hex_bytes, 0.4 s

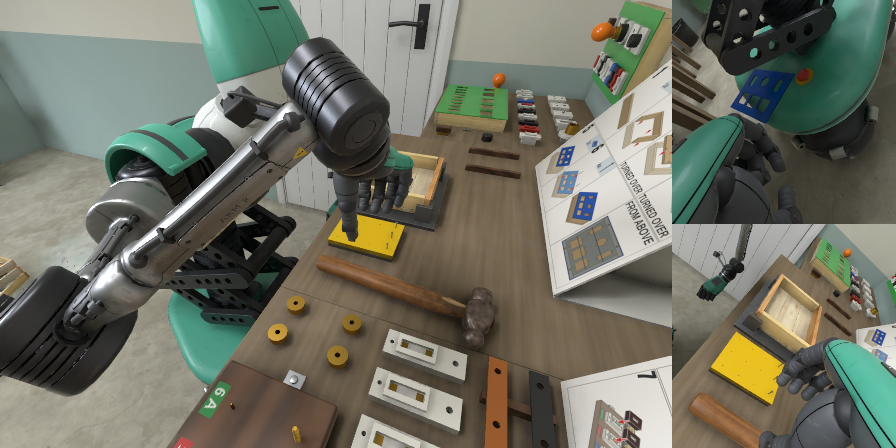R 28 259 342, 1 100 5, 40 -5 92, 47, tips 15 16 124, 21 77 125, 4 77 125, -13 77 121, -27 80 109. L -14 799 983, 1 100 0, 61 -1 79, 5, tips 17 -32 106, 18 -61 107, 6 -44 74, -9 -40 66, -22 -38 59. Base. Camera 1185, -1 62 78, 100 2 0

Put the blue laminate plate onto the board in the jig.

8008017FB80080080082C8008008008008008008008008008008008008008008008008008008008008006D07F097B8E582263B8EC7DF657A3F800800800800800800800800800
